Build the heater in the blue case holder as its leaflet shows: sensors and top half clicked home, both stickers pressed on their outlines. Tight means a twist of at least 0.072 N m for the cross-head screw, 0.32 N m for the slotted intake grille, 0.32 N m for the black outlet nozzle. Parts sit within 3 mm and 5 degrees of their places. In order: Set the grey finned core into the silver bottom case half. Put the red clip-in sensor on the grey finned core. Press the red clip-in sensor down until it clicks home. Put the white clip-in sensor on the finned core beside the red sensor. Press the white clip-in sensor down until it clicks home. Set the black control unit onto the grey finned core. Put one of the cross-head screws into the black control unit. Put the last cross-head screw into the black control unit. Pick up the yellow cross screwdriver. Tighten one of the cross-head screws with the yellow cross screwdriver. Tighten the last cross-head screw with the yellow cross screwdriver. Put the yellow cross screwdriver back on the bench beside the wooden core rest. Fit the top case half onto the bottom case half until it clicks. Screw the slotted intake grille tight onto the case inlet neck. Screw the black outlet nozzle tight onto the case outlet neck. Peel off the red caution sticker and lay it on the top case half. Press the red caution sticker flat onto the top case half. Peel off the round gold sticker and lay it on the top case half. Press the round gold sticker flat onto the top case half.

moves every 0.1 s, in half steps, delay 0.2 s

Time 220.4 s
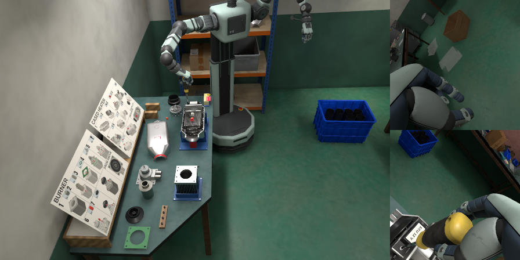C543 R469741604495600508600505494024t512519604i520557605m506554604r492536547e463684670 L664729689501600500494500600005t513474604i513448606m505464563r491466556e634638761

R494502505500600500500
R489500509500616497500e490412561
R489502509500618497500e503420556
R492502509499616498500e513432548
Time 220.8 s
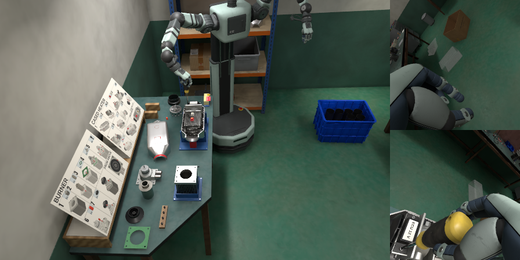C543 R468742604500600510577506437024t513519604i520557606m506554604r492536547e460668680 L664729689501600500494500600005t513474604i513448606m505464563r491466556e634638761

R495502509500616500500e521442537
R496502511501616502500e536452520
R499502511501616502500
R502502512500616500500
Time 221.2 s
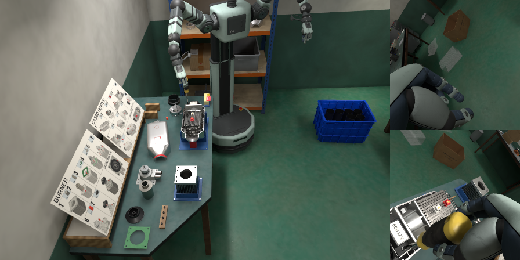C543 R467742606508600506501506400024t513519604i520557605m506554604r492536547e464655688 L664729689501600500494500600005t513474604i513448606m505464563r491466556e634638761

R503500510500616500500
R505500509502616499500
R508500507502606499500
R509500505500576500500t509522493
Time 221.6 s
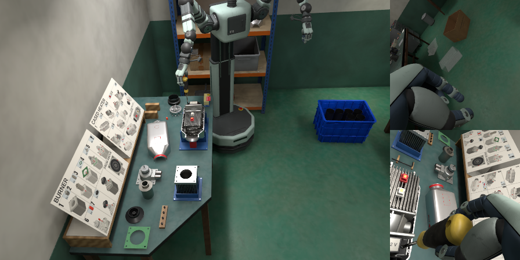C543 R467742607509600498425506434024t508519604i520556605m506555604r492536547e480651682 L664729689501600500494500600005t513474604i513448606m505464563r491466556e634638761

R507500505500552500500
R495498504500478500500t513522493
hold
R494498505
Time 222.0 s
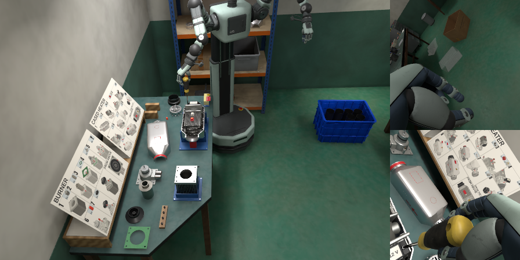C543 R468742607508600496410505457023t508519604i521556605m506555604r492536547e487653678 L665730689500600500494500600005t513474604i513448606m505464563r491466556e634638761

hold
hold
R506498501502512499500
R504498505502524499500
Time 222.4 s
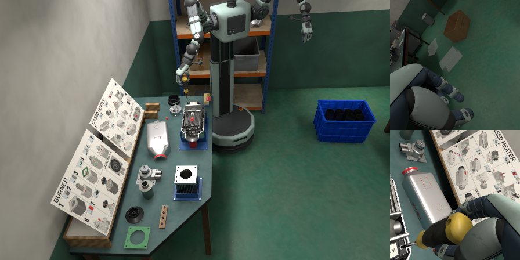C543 R467742608508600496413505451024t511519604i521557606m506555604r492536547e485652679 L664729689501600500494500600005t513474604i513448606m505464563r491466556e634638761

R502498506500530500500
R502498506499528498500t511523493i497485495m499490496
R502498506499518498500
hold
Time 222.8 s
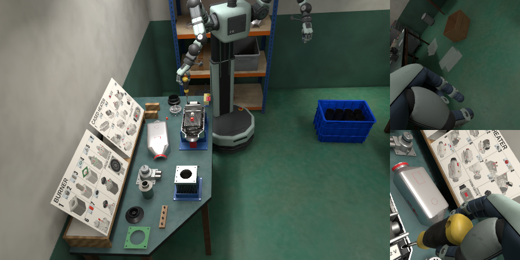C543 R467742608508600494406506467024t509519604i521556606m506555604r492536547e489653677 L664729689501600500494500600005t513474604i513448606m505464563r491466556e634638761

hold
R500498503502502499500t513523493
hold
R498498501502490499500
R498498501500468500500
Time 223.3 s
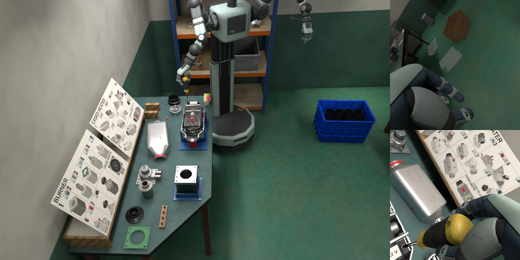C543 R467742608508600494405506470024t510519604i521556605m506555604r492536547e489654676 L664729689501600500494500600005t513474604i513448606m505464563r491466556e634638761

R497492502500464500500
R498480504500480500500
R498462501
R503442500
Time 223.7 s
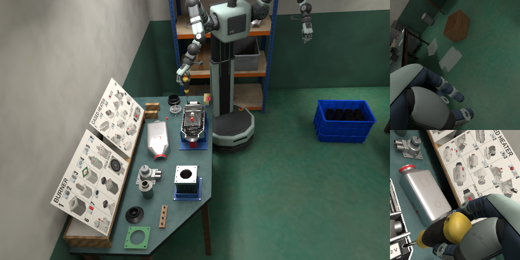C543 R467742608509600497413506452024t515519604i520557606m506554604r492536547e485652680 L664729689501600500494500600005t513474604i513448606m505464563r491466556e634638761

R510442503499480498500
R515462503499440498500t504522493i497483494m500495498
R517494502500412500500t498522493m500498499
R518504494500404500500
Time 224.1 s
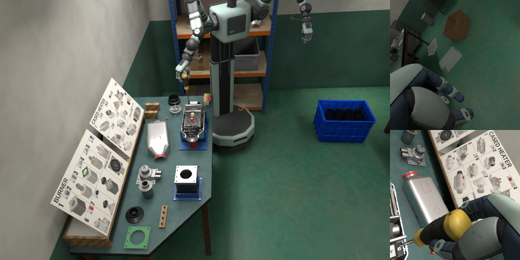C543 R468733607509600498420506441021t522519604i519558606m505549602r492536547e482647686 L665729689501600500494500600005t513474604i513448606m505464563r491466556e634638761

R521504488500402500500t496522493m500499500
R524502489500402500500
R528500493500402500500t496522494
R530498496498402501500
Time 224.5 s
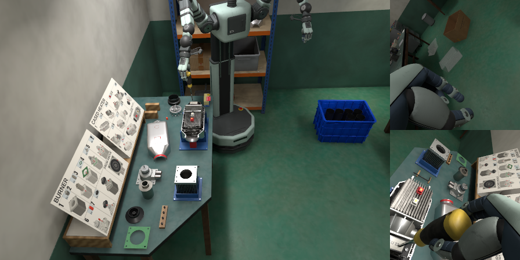C543 R473733606509599505479507403022t519520604i519558606m505550603r492536547e470649691 L664729689501600500494500600005t513474604i513448606m505464563r491466556e634638761

R530498496498402501500
R530498496500402500500t498521493m501497499
R530498496500402500500
R532500498500402500500
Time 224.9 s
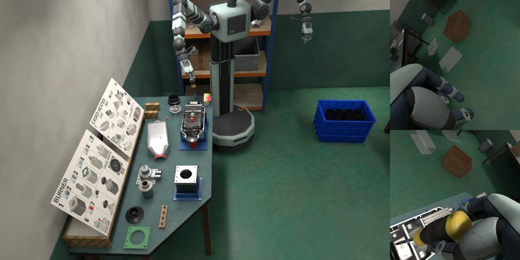C543 R479733604503600509550506413022t516520605i519558606m505551603r492536547e466657685 L664729689501600500494500600005t513474604i513448606m505464563r491466556e634638761

R533500500500402500500t498521493i498483495
R534498501500402500500
R525500506499426498500
R511504507497464500500
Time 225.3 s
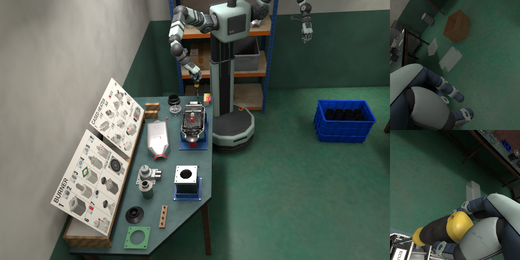C543 R485733603496600509595506470022t515520604i520558606m505551603r492536547e469670673 L664729689501600500494500600005t513474604i513448606m505464563r491466556e634638761

R503502508
hold
hold
R502498503500500500500
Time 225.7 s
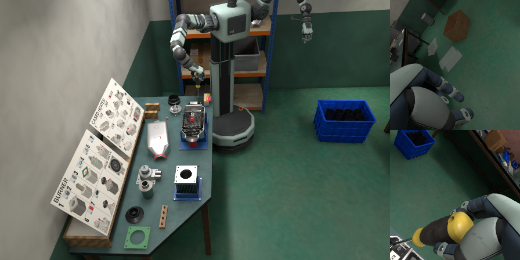C543 R488734603495600507600506495022t513520604i520558606m505552604r492536547e469673670 L664729689501600500494500600005t513474604i513448606m505464563r491466556e634638761

hold
R501502502497500502500
R501510502494500505500
R502514503492498506500
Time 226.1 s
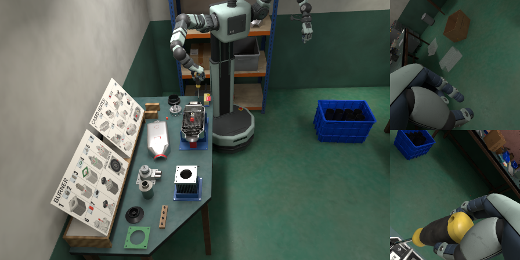C543 R488734603495600507600506495022t513520604i520558606m505552604r492536547e470673670 L664729689501600500494500600005t513474604i513448606m505464563r491466556e634638761

R502516503492498506500
R501512504492500503500
hold
hold
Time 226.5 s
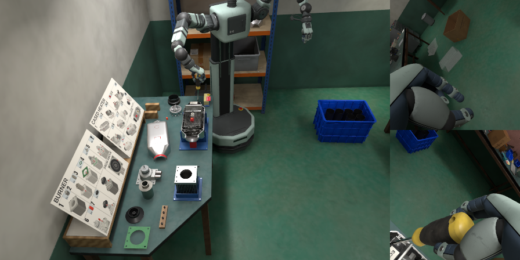C543 R488737602491600501599509495022t513520604i520558606m505552604r492536547e471670671 L664729689501600500494500600005t513474604i513448606m505464563r491466556e634638761

hold
R498504501
R500496503500500500500
R500492503495500497500
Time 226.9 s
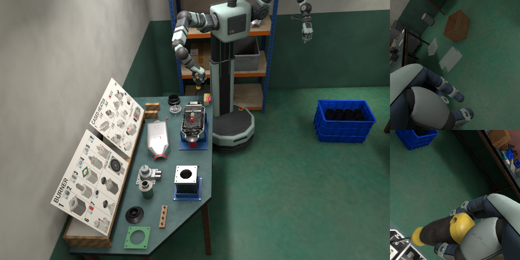C543 R488737603490600499599509495022t512520604i520558606m505552604r492536547e472670671 L665729689501600500494500600005t513474604i513448606m505464563r491466556e634638761

R500488503492498493500
R497490505491500492500
R495494504490500490500
R495500504493500491500
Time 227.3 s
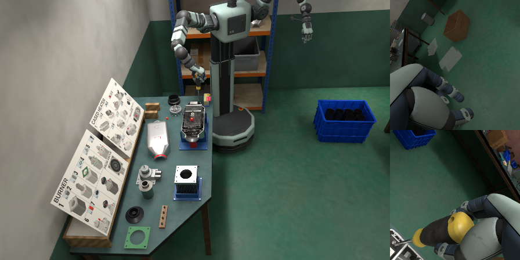C543 R488735602494600496600506496022t512520604i520558606m505552604r492536547e470669673 L664729689501600500494500600005t513474604i513448606m505464563r491466556e634638761

R497506502495500494500
R498512501496500495500
R500514503
R501508504
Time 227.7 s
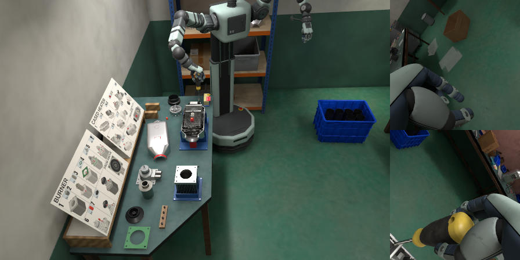C543 R487736602499600491600500495022t512520604i520558606m505552604r492536547e467670673 L664729689501600500494500600005t513474604i513448606m505464563r491466556e634638761

hold
hold
hold
hold
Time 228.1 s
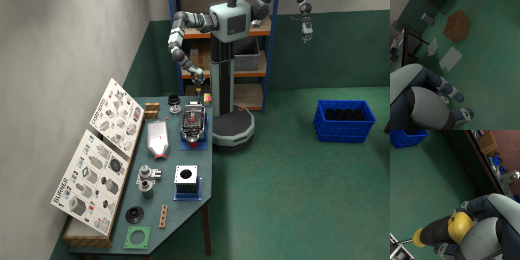C543 R487738602500600491600499495022t512520604i520558606m505552604r492536547e467671673 L664729689501600500494500600005t513474604i513448606m505464563r491466556e634638761

hold
R500498503
R498496504
hold
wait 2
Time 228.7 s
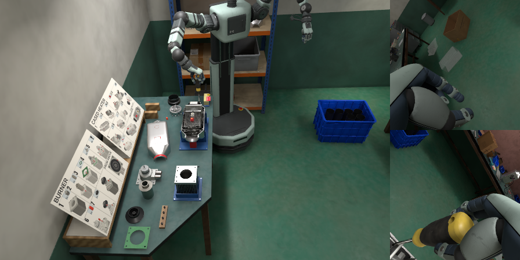C543 R487738602500600491600499495022t512520604i520558606m505552604r492536547e466671673 L664729689501600500494500600005t513474604i513448606m505464563r491466556e634638761

R502500503504500502500
R505502503508500501500
R504502505
R501502504503500500500i497482494
hold
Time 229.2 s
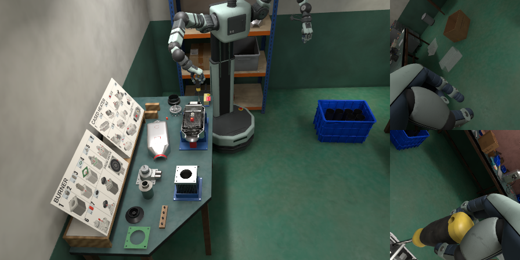C543 R488739602500600494600500495022t512520604i520558606m505552604r492536547e467672672 L664729689501600500494500600005t513474604i513448606m505464563r491466556e634638761

hold
hold
R501500504
R501502504
R501506504
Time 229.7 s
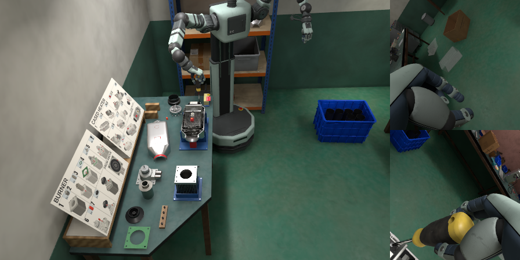C543 R487739602500600495600500495022t512520604i520558606m505552604r492536547e467673672 L664729689501600500494500600005t513474604i513448606m505464563r491466556e634638761

R501506504
R501508504
R500508503
hold
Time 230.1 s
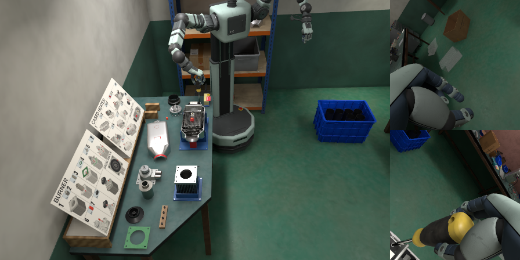C543 R487741603500600495600500495022t512520604i520558606m505552604r492536547e467673672 L664729689501600500494500600005t513474604i513448606m505464563r491466556e634638761

hold
hold
R498506501500548500500
R497506502500598500500e500422551
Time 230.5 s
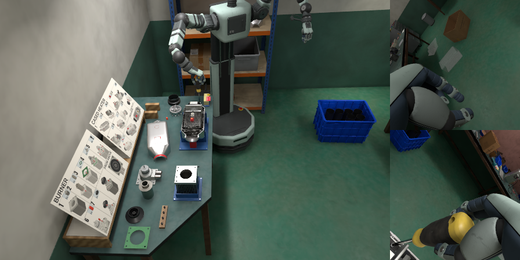C543 R488741603500600495600500495022t512520604i520558606m505552603r492536547e467673672 L665729689501600500494500600005t513474604i513448606m505464563r491466556e634638761

R492506509502618499500
R490506510502618499500
R492506506500618500500
R495506504501618502500
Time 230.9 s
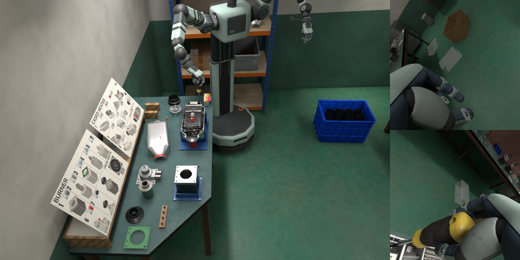C543 R487741603497600496575500434022t511520604i520558606m505552604r492536547e468658683 L664729690501600500494500600005t513474604i513448606m505464563r491466556e634638761

R498504507503618500500t504521494m500496499
R497504510502618499500
R499504508500618500500
R499504508500618500500
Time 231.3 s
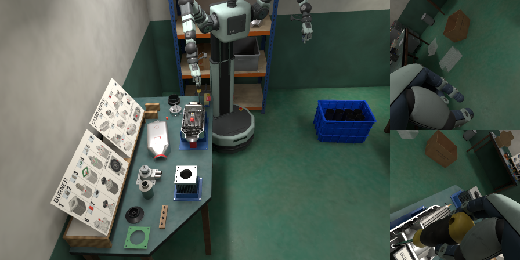C543 R486741604495600502498501400022t512520604i520558606m505552604r492536547e483649684 L664729689501600500494500600005t513474604i513448606m505464563r491466556e634638761

R502504509500618500500
R503504508500618500500
R502504506500620500500
R502504506500616500500
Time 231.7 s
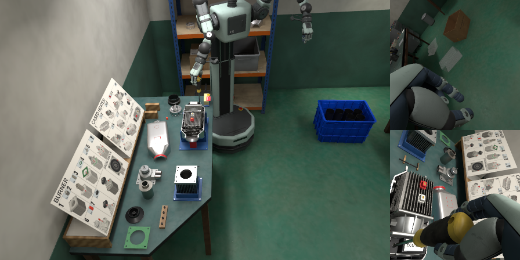C543 R486741605497600505422501437022t512520604i520558606m505552604r492536547e504654674 L665729689501600500494500600005t513474604i513448606m505464563r491466556e634638761

R502504506500602500500
R502506506502586499500
R505504503500574497500
R507494502499546498500e535570480
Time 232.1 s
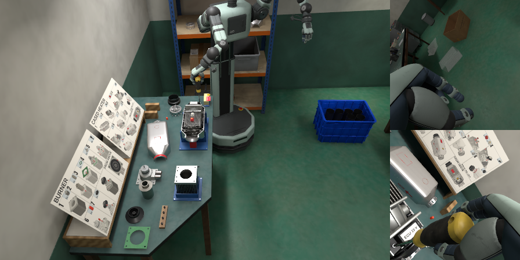C543 R486741605501600505401500512022t512520604i520558606m505552604r492536547e518673663 L665730689501600500494500600005t513474604i513448606m505464563r491466556e634638761

R504482502500514500500
R495482507500474500500
R493490508500438500500
R495494507500418500500e450396543
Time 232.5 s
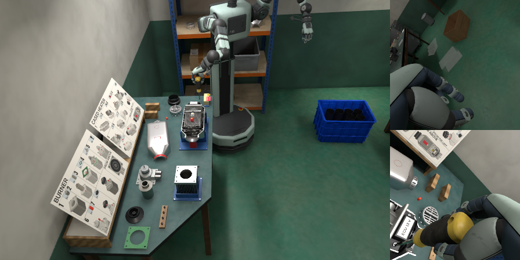C543 R487739605502600505406500535022t513520604i520558606m505552604r492536547e521677662 L665730689501600500494500600005t513474604i513448606m505464563r491466556e634638761

R496496501498402501500
R496498498498388501500
R498500497498384501500
R498500497500384500500
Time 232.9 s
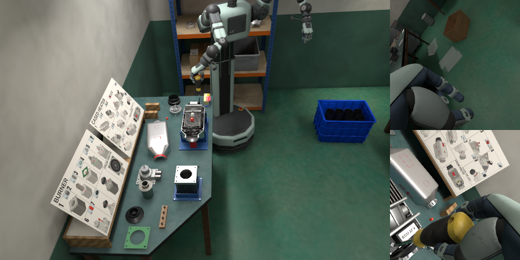C543 R486739605499600506404501470022t513520604i520558606m505552604r492536547e508655673 L665729689501600500494500600005t513474604i513448606m505464563r491466556e634638761

R495498497500384500500
R493498498500384500500
R493500498498384501500
R495500497498384501500
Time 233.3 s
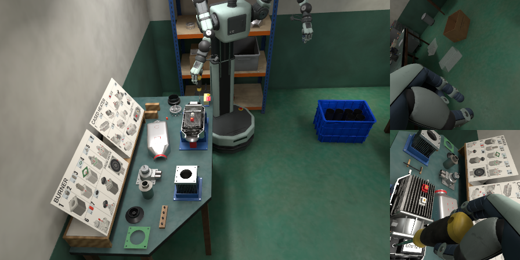C543 R487739604495600503461501408022t513520604i520558606m505552604r492536547e488647684 L665729689500600500494500600005t513474604i513448606m505464563r491466556e634638761

R496500495500384500500
R499500496500382500500
R499500498498382501500
R498500501500384503500
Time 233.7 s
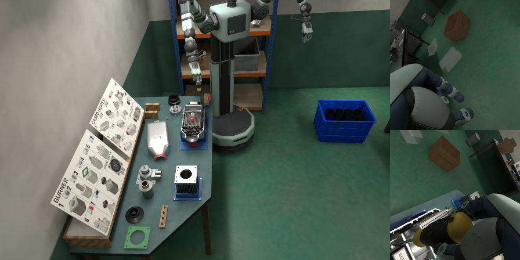C543 R487738603496600498545501411022t513520604i520558606m505552604r492536547e471654685 L664729689501600500494500600005t513474604i513448606m505464563r491466556e634638761

R501500502501384502500
R501500504501394502500t501521494
R497502505500436500500
hold
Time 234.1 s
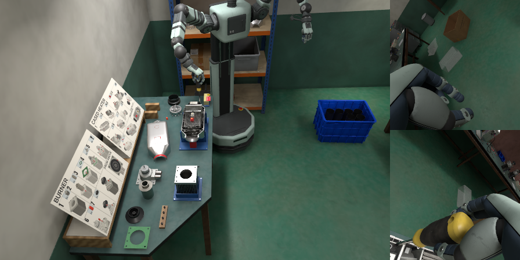C543 R488738602498600495597500477022t513520604i520558606m505552604r492536547e467669674 L664729689501600500494500600005t513474604i513448606m505464563r491466556e634638761

hold
hold
hold
hold
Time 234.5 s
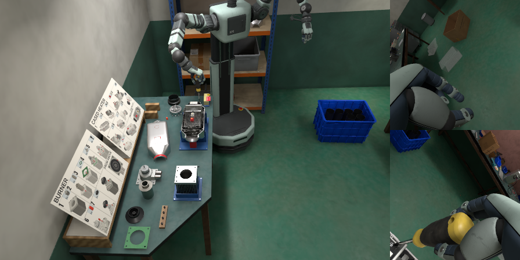C543 R487739603500600495600500495022t512520604i520558606m505552604r492536547e467672672 L664729689501600500494500600005t513474604i513448606m505464563r491466556e634638761

hold
R501500502
hold
hold
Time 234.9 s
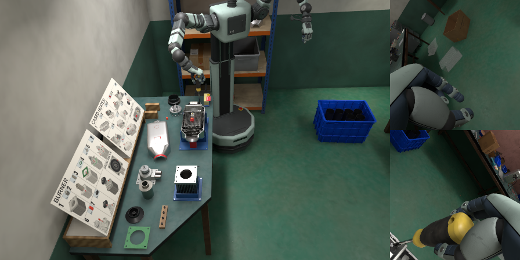C543 R487739602500600495600500495022t512520604i520558606m505552604r492536547e467673672 L664729689501600500494500600005t513474604i513448606m505464563r491466556e634638761

hold
hold
R501500504
R499502506
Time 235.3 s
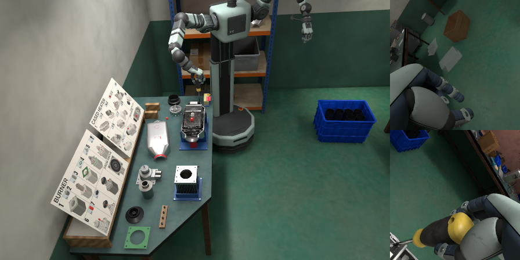C543 R487739602500600495600500495022t512520604i520558606m505552604r492536547e467673672 L664729689501600500494500600005t513474604i513448606m505464563r491466556e634638761

hold
hold
R501502504
R501506504
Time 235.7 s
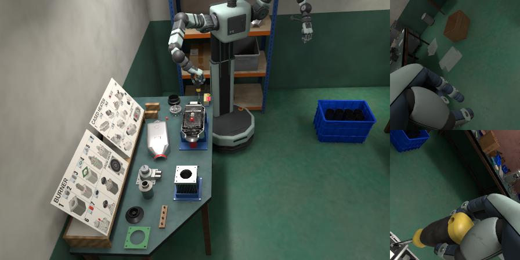C543 R487740603500600495600500495022t512520604i520558606m505552604r492536547e467672672 L664729689501600500494500600005t513474604i513448606m505464563r491466556e634638761

R501510504
R501510504500508500500
R501508504501548502500
R498508504501592502500e503430546
